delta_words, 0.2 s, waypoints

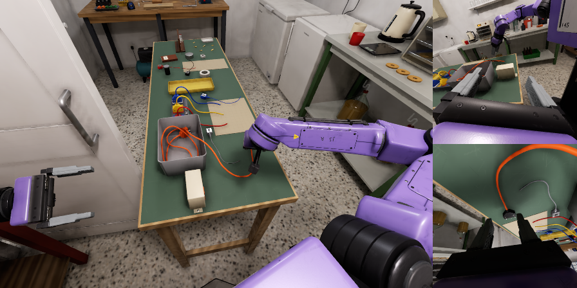R 137 500 437, 7 85 52, -99 0 13, 51. L -299 401 212, 94 17 29, 20 40 -90, 94. Base. Camera 591, 0 74 67, 100 0 0

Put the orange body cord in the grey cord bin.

R down 4 away 2 tipaway 0 close 6 L right 0 B500500500
